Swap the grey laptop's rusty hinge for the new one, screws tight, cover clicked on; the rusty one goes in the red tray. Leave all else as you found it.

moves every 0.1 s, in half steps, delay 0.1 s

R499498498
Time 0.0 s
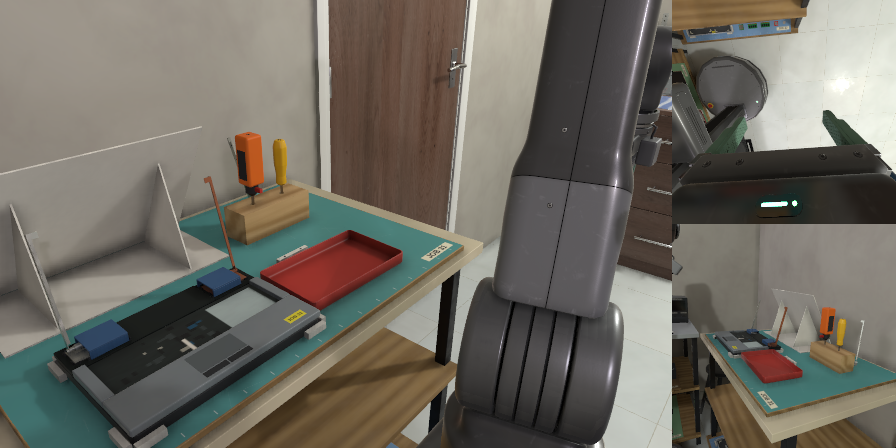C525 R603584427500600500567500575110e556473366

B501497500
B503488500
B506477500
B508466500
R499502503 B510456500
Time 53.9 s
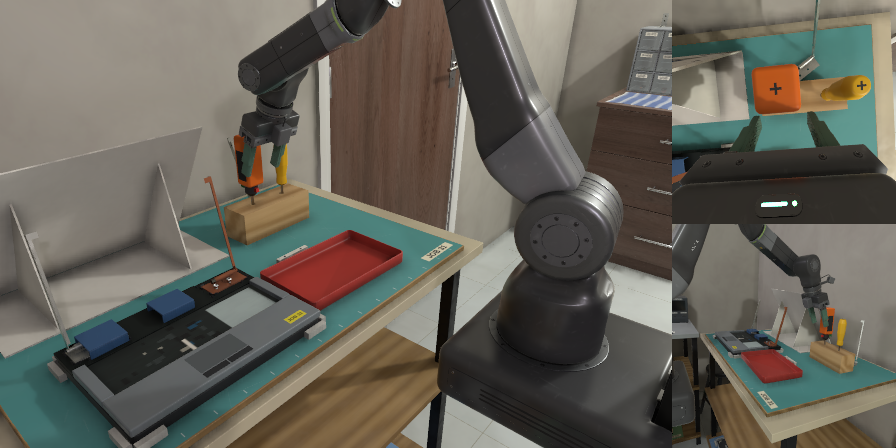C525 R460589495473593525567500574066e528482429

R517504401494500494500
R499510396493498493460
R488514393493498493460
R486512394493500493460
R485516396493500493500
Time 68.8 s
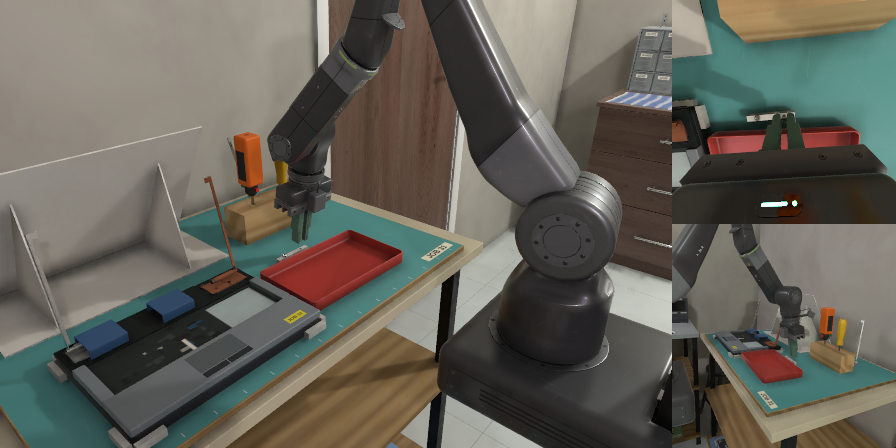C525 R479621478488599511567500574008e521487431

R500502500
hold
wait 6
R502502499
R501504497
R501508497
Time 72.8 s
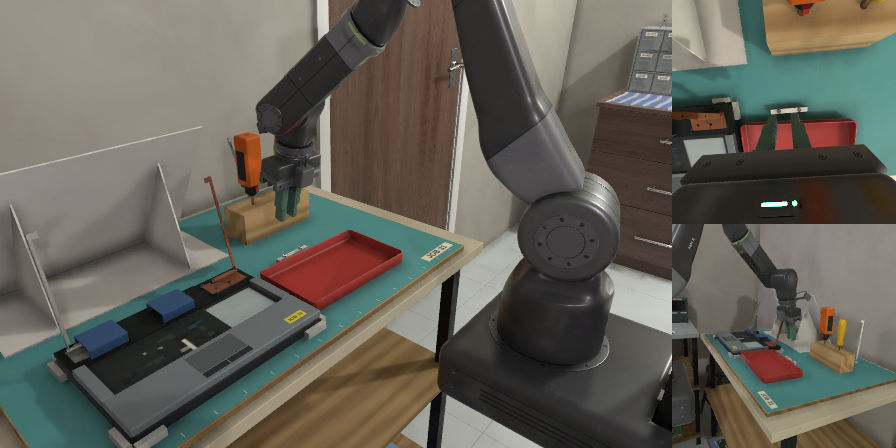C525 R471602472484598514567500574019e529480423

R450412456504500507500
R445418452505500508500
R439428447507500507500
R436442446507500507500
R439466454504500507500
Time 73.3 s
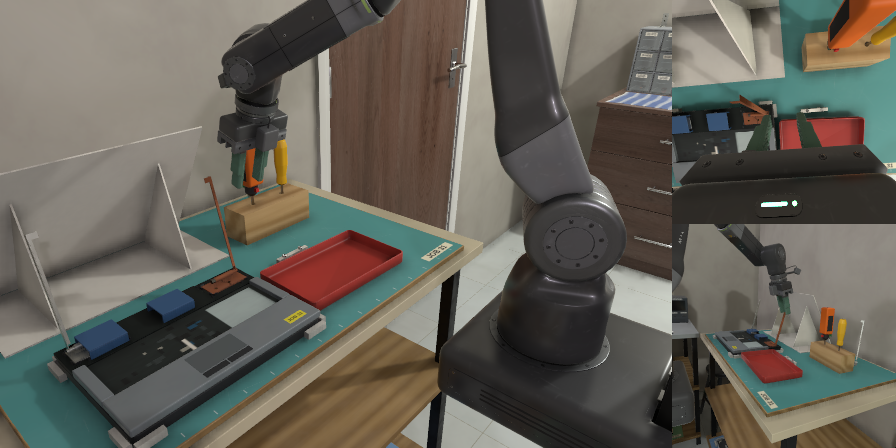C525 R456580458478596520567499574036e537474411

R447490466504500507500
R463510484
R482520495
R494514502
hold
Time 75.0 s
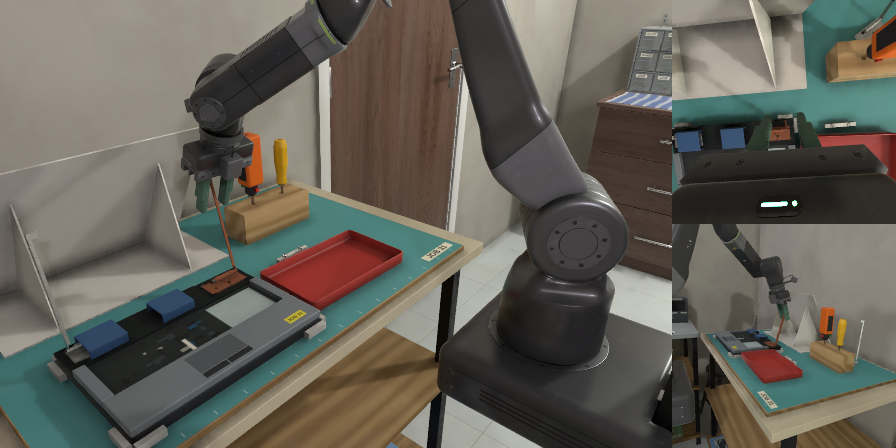C525 R442591455475594523567500574036e524480411

R503498501500500500464
hold
hold
hold
hold
hold
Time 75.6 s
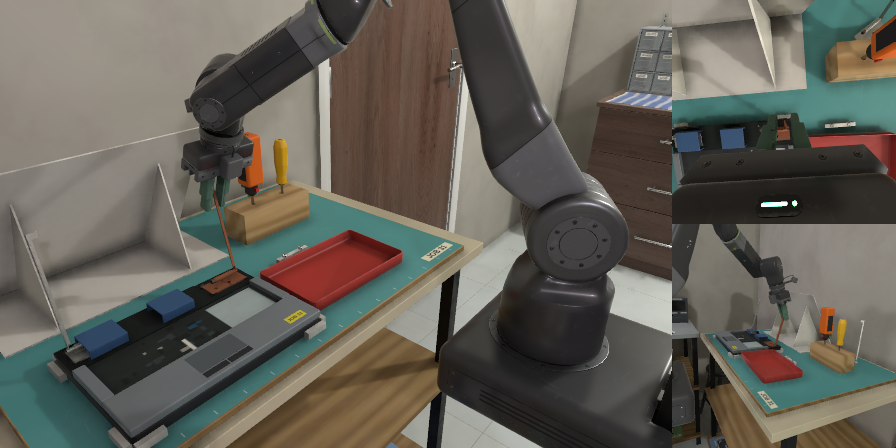C525 R442591455475594523567500574008e524480411

hold
hold
hold
hold
hold
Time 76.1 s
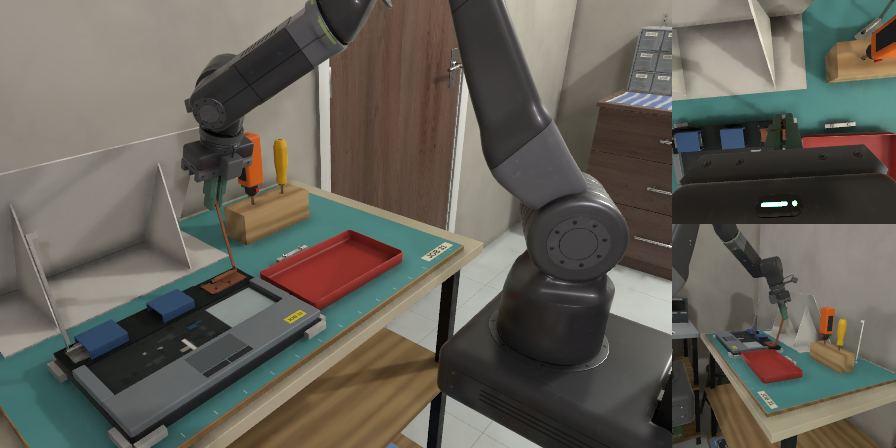C525 R442591455475594523567500574004e524480411

R503496498
R503488498
R504478499
R518470505
R536466515
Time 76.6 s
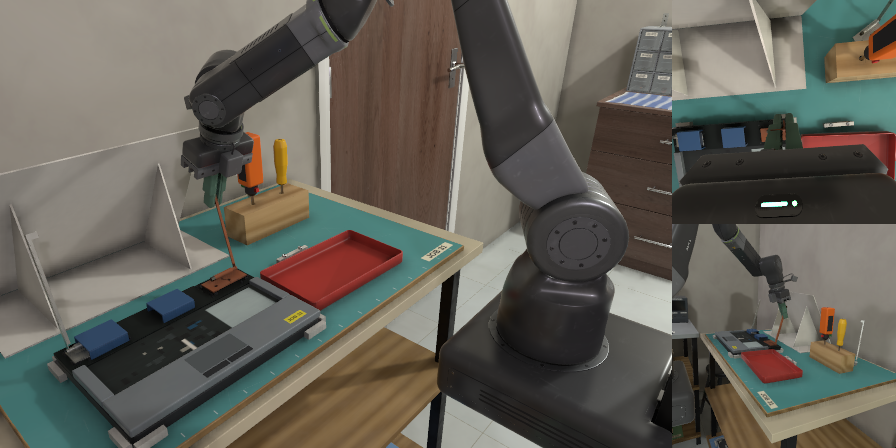C525 R443589455475594523567500574004e525480410

R562470526
R582478535
R593486540
R597490539
R597494539
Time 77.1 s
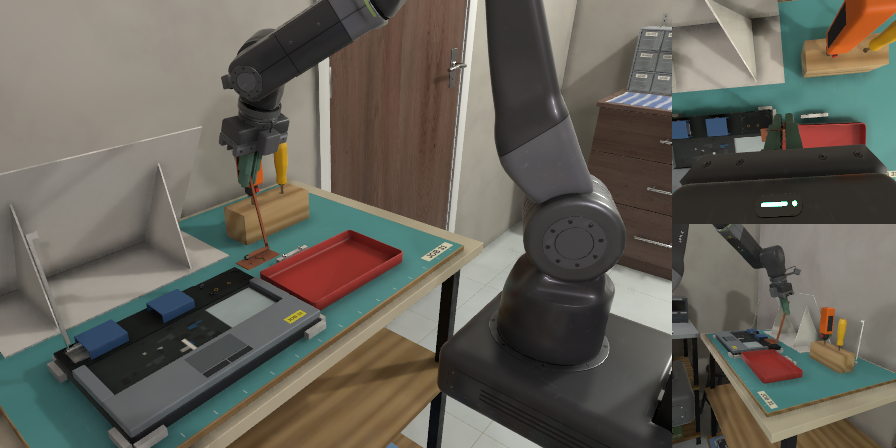C525 R460583463475594522567500574004e539474411

R597498539
R597500539
R597500539
R592504538
R586508537
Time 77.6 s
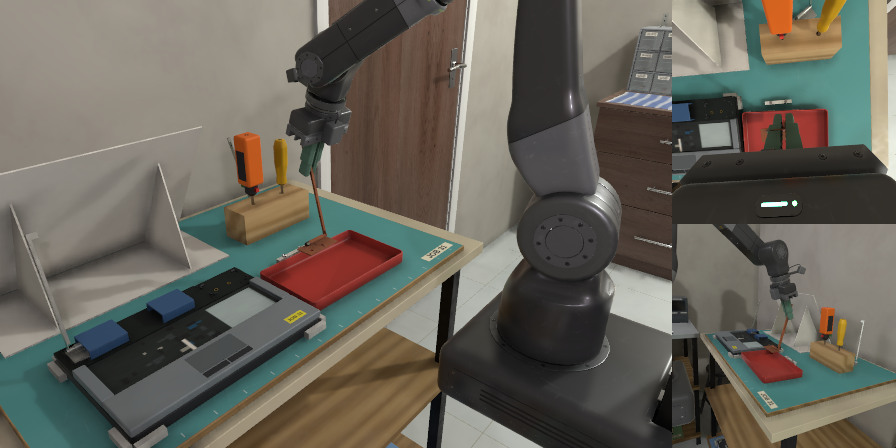C525 R486582474475594522567500574004e554469412

R575512530
R559516524
R537516516
R520516506
R508510502
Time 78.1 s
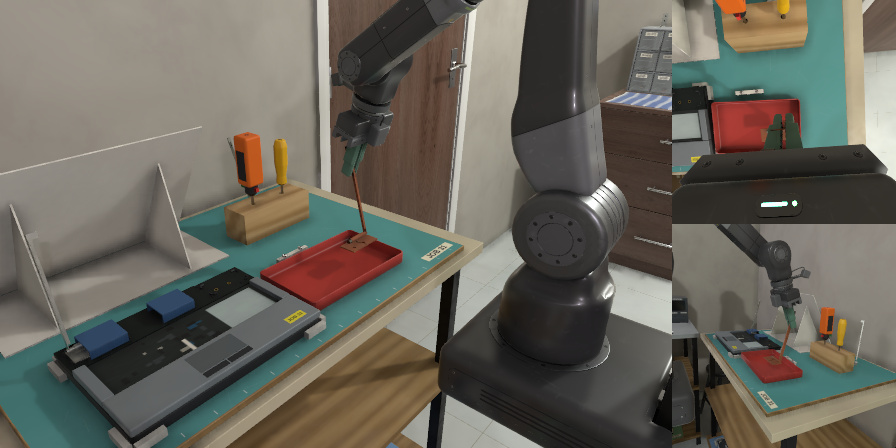C525 R504586482475594523567500574004e559469413

hold
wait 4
R499498498
hold
hold
hold
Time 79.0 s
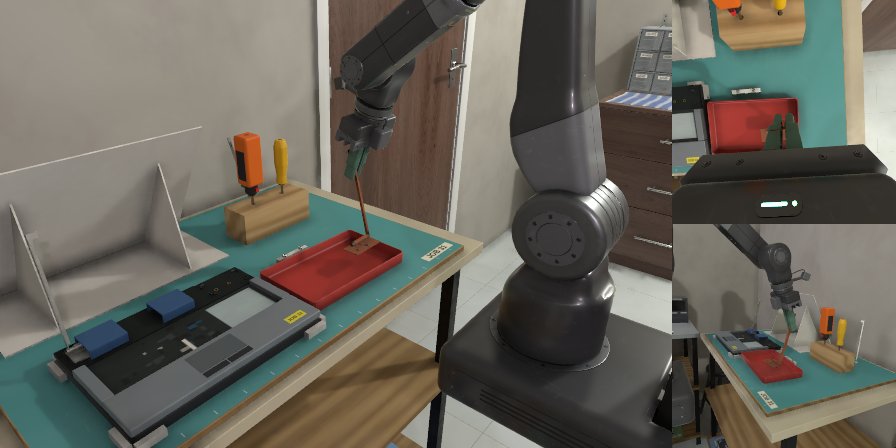C525 R505588482475594523567500574004e558469414

R502516499
R502534499
R500536500
R500528500
R502520499
R502514499
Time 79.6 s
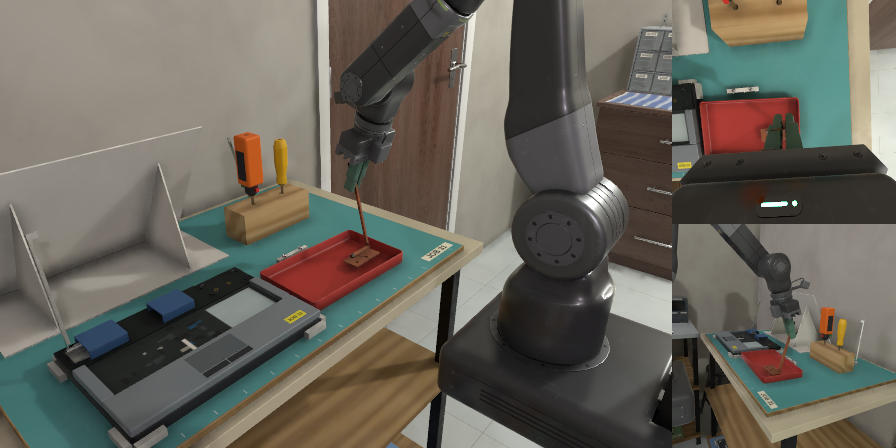C525 R505595482475594523567500574004e554470418

hold
R501502497
hold
hold
R502500499500500500526
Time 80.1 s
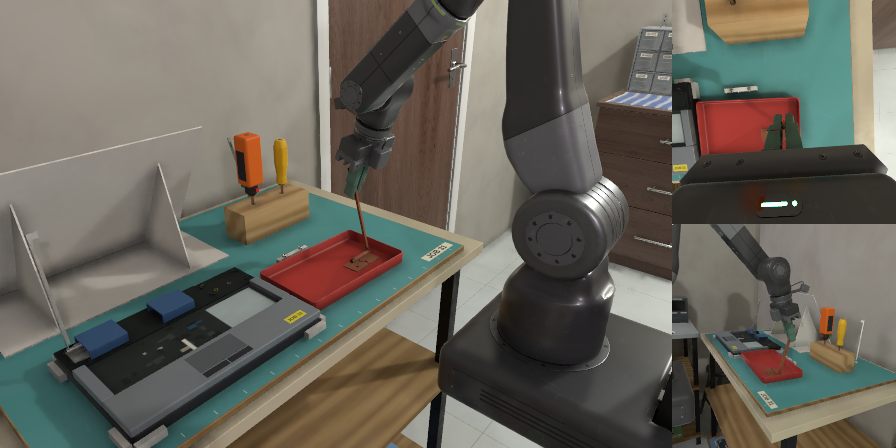C525 R505597482475594523567500574004e552471419

hold
hold
hold
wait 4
R502486496
R507472493
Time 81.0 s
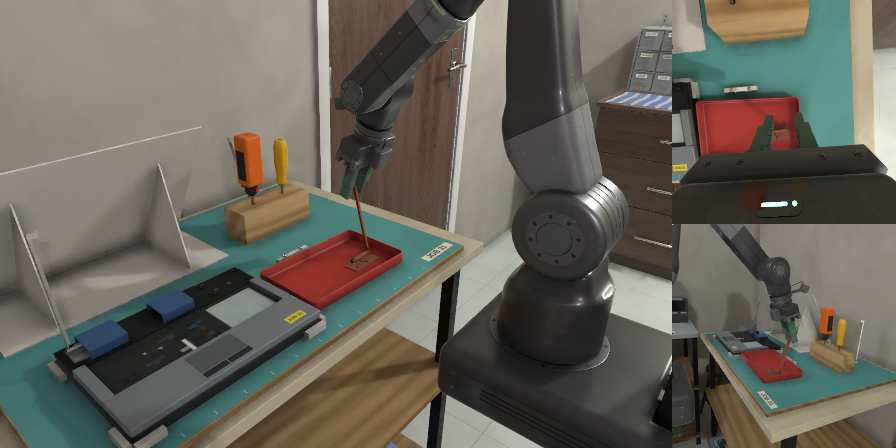C525 R505597482475594523567500574030e552471419

R514456489
R514444489
R499432498500496500500
R481428515500492500500
R452444541499488498500
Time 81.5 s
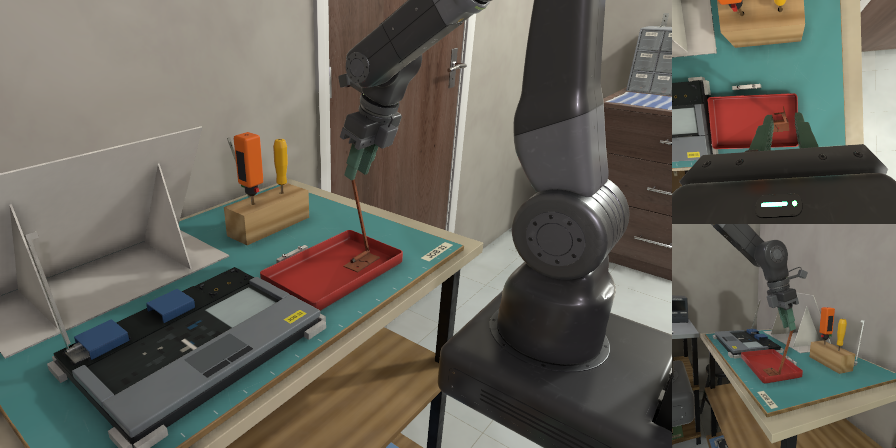C525 R507584480475594523566500575030e562468411

R429466560499484498514
R417484571498482501500
R417490573499480503500
R417492573501480502500
R417494571501482502500
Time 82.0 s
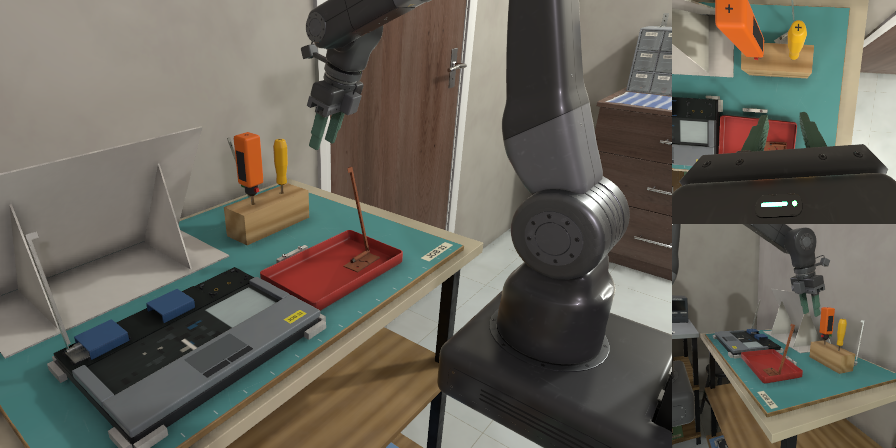C525 R488575496472594518554500584044e551472421

R417496571501482502500
R418498572501482502500
R417498571502482503500
R419498570502482503500
R419498570502482503500
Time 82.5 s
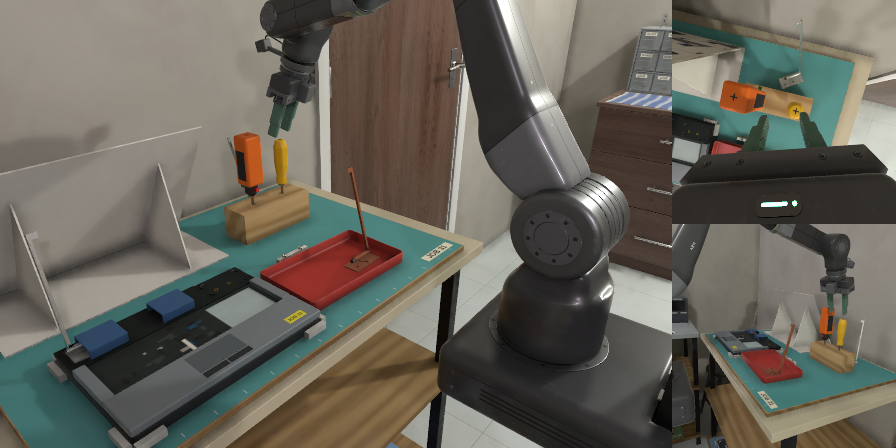C525 R465574516468594513538500593044e533483439

R419498570501482504500
R428498561501484504500
R440498551502486503500
R456496538502490503500
R468500528502494503500
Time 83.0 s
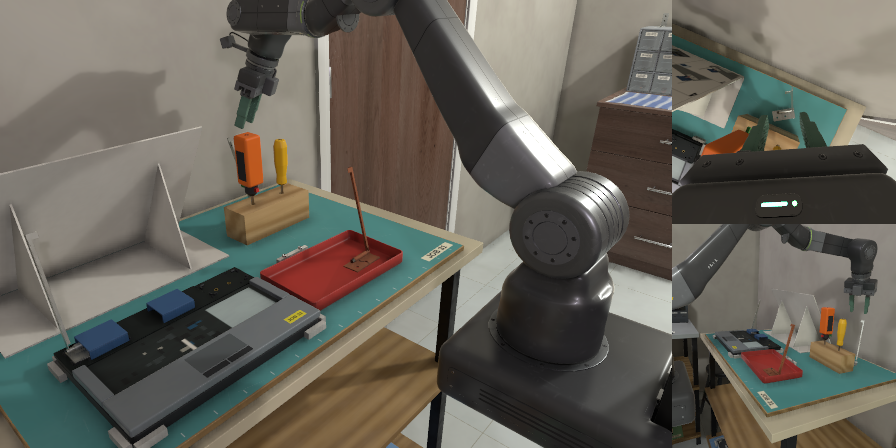C525 R444574534465593508522500597044e518502455

R478512514
R484526505
R487530502
R490526499
R494514499
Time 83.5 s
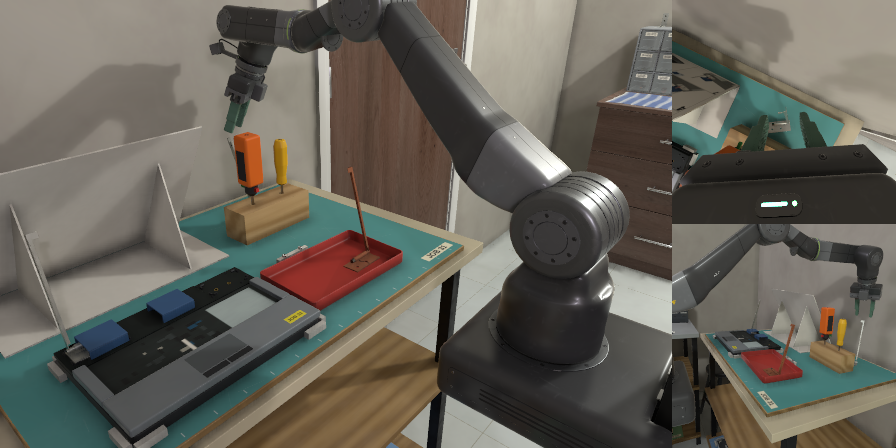C525 R437579538463593507520500598044e513510459

hold
hold
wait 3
R503496498
hold
hold
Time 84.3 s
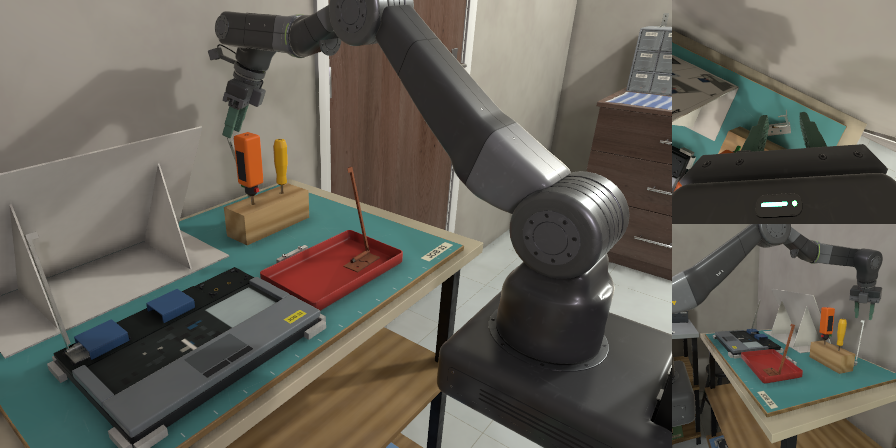C525 R436581538463593508520500598044e513511460

hold
R493522497500496500500
R484542498500494500500
R483544499500496500500
R488530500500496500500
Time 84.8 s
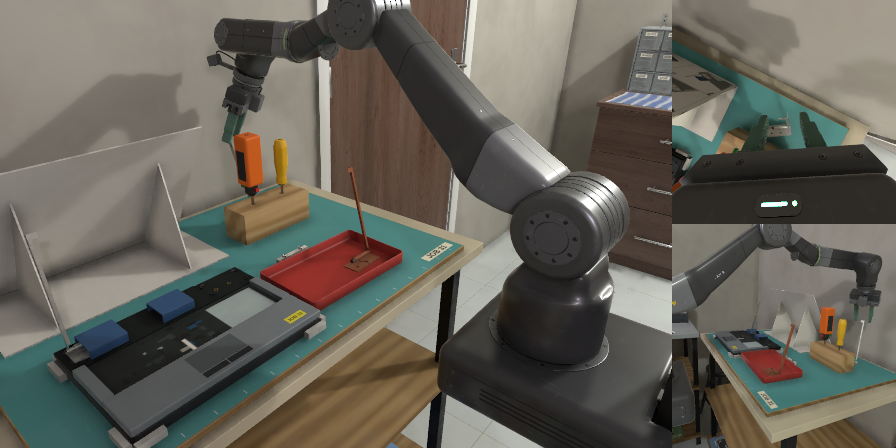C525 R435586538463593506518500598044e511514461

R494514499
hold
hold
R502498499500500500460
R502498499500500500460
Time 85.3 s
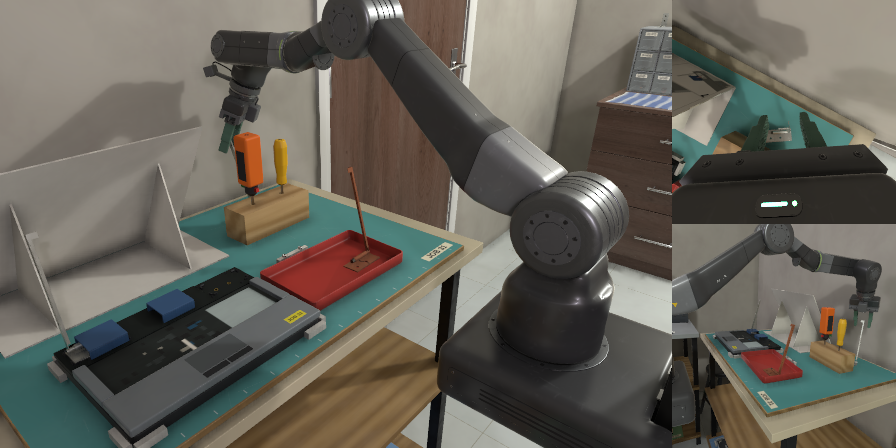C525 R433590538463593506516500599044e509516462

R502498499500500500460
R502498499500500500466
hold
hold
hold
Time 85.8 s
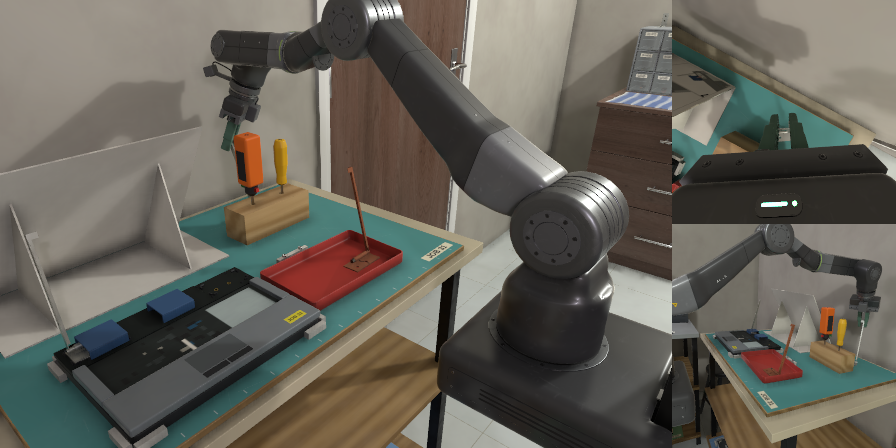C525 R433590539463593506516500599014e509517462

hold
hold
hold
R502488499
R501476497501500502500
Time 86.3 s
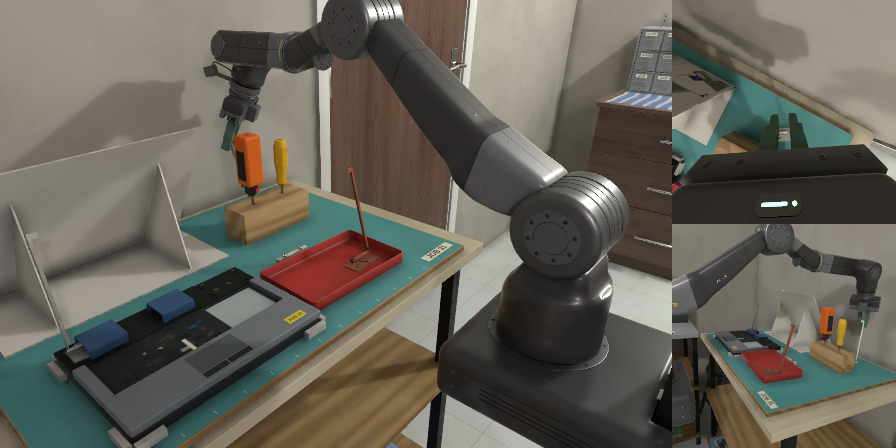C525 R433590539463593506516500599014e509517462

R501458494502500503500
R498446489504496507500
R493446478511492514500
R490452463518488524500
R491450439520486535500
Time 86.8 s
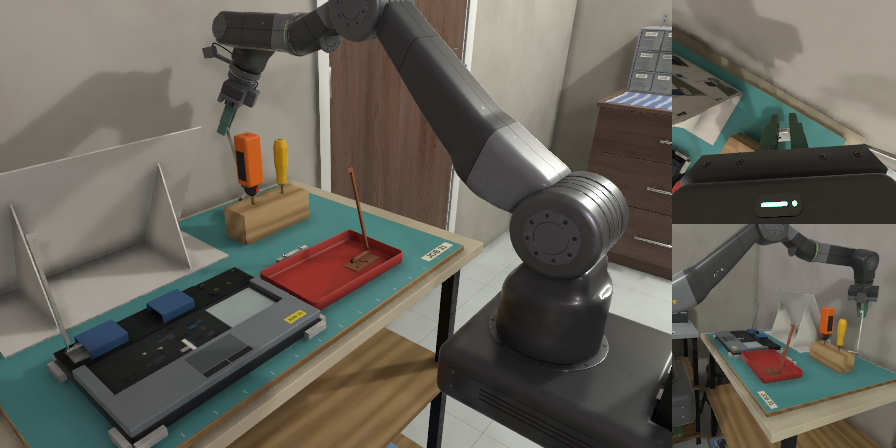C525 R431579535455589510512495599014e512509458

R499444422521488539500
R512444411516494535500
R519450409510498530500
R522456409501502523500
R527460409495506518500
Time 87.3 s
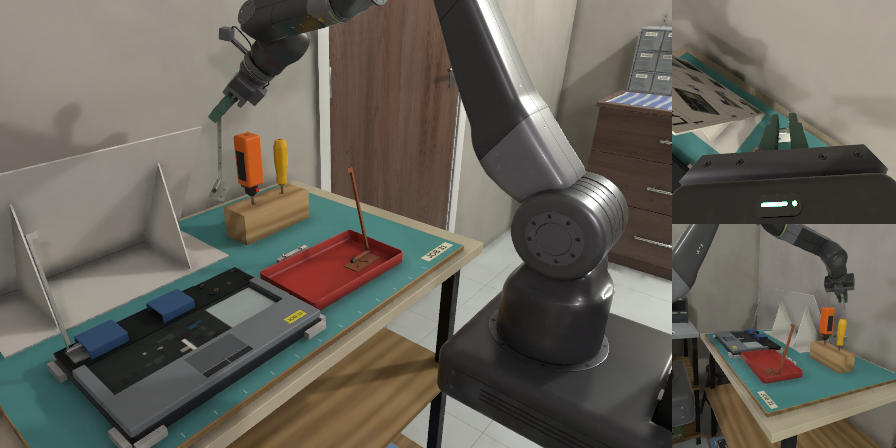C525 R433565513428567518509483598014e529486440

R527466406492508513500
R528474403487510509500
R527482402481514500500
R526492400478520495500
R518506400475524488500
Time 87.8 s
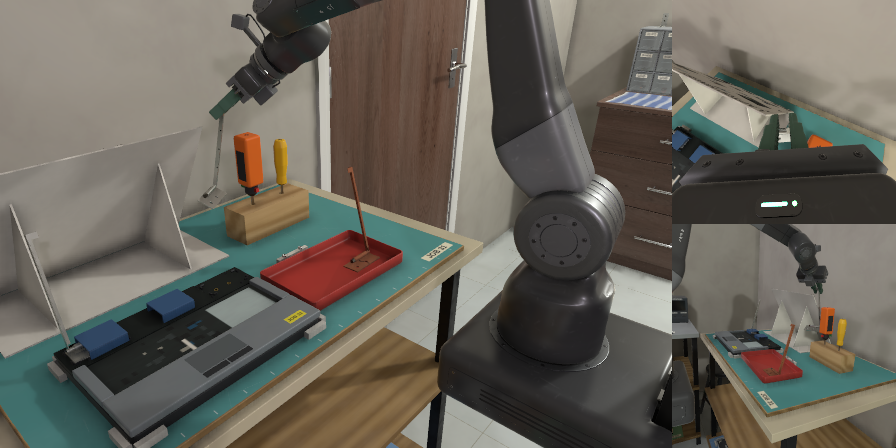C525 R441558487426564519522497598014e543474422

R512518401474528479500
R506534410476534470500
R499544422478536466500
R492552436483536466500
R488554448487536465500
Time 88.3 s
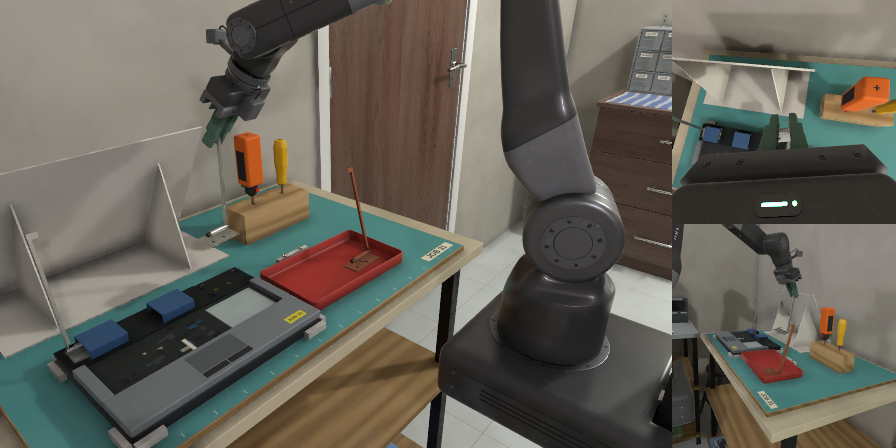C525 R443566463451584521550507586014e543472410

R490554463493528471500
R493552478497518481500
R498540489497510492500
R501528494
hold
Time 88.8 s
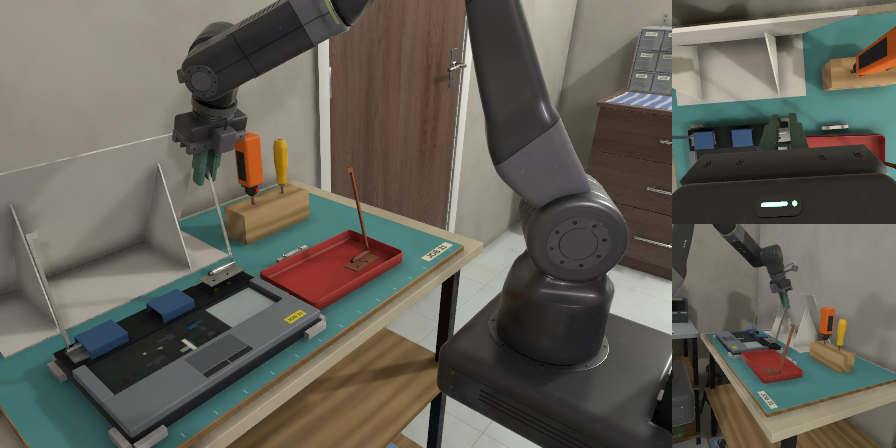C525 R440580455472593525567500575014e529478409

R504502499
R503498501
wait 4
R504498502
hold
hold
